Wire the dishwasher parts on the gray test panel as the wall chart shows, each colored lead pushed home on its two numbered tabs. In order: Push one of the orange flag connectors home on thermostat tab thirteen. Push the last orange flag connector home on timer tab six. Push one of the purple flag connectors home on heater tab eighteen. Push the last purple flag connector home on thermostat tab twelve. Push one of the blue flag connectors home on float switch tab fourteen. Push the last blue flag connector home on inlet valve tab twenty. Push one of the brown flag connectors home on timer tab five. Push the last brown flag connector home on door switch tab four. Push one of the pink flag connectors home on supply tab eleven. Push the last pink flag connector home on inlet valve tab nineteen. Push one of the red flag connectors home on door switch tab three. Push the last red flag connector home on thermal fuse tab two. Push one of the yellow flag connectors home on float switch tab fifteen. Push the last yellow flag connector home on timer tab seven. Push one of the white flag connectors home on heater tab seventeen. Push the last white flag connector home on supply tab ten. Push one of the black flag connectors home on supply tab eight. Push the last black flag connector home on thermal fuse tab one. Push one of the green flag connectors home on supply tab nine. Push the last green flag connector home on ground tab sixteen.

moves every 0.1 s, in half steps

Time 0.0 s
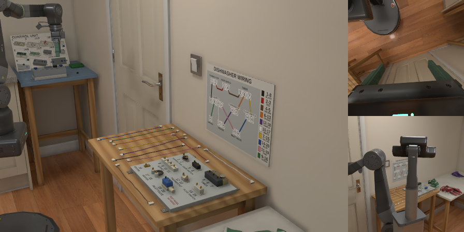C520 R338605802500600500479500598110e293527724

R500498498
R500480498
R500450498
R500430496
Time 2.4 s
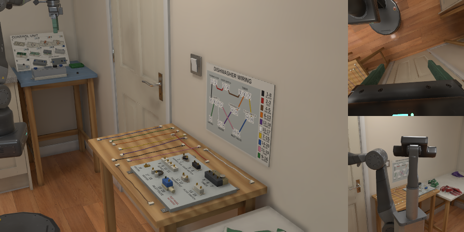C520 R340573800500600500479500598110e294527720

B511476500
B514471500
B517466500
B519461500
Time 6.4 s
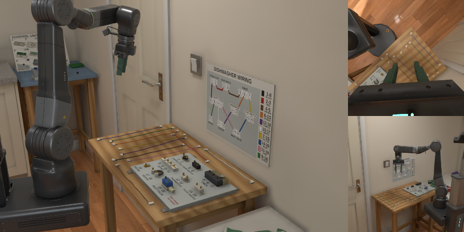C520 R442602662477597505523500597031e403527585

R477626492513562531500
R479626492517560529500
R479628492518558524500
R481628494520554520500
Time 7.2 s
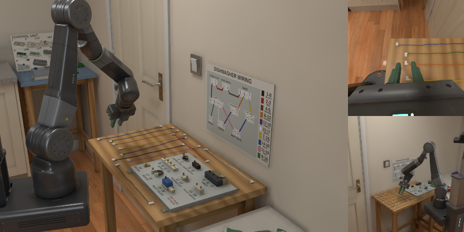C520 R434656660466580550583501555025e416532597

R492592503508516503500
R491566507
R493542509502502500500
R495520507
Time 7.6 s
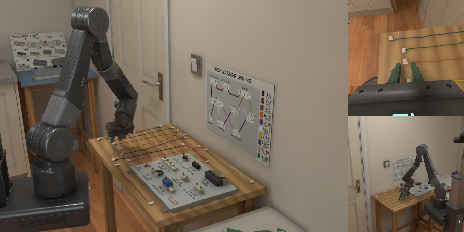C520 R432674662470577557588500547025e427540609

hold
hold
R500498498
R500500500
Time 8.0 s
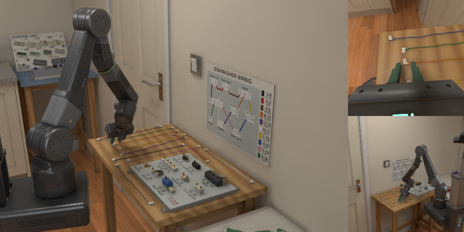C520 R432675662470577557589500546025e428541609

R496506504
R493512509500498498500
R493512511
R495510508
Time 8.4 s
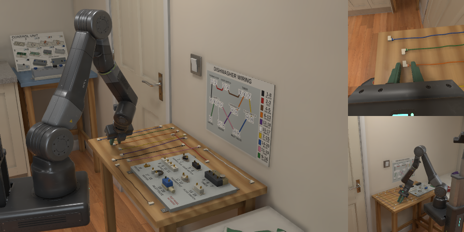C520 R431678664470577557588499547025e428542612

R494508505
R496506502
hold
hold
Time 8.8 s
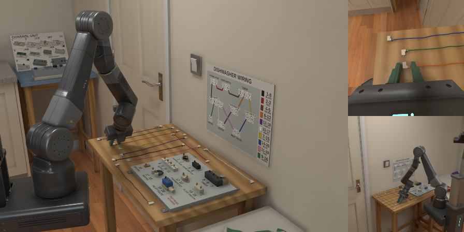C520 R430679665470577557588499547025e429543614

R500498498500500500475
hold
hold
hold
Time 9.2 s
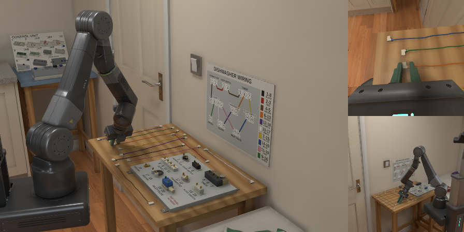C520 R430679665470577556588500547017e429543614

hold
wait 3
R504476500
R508452503
R514436505496498498500
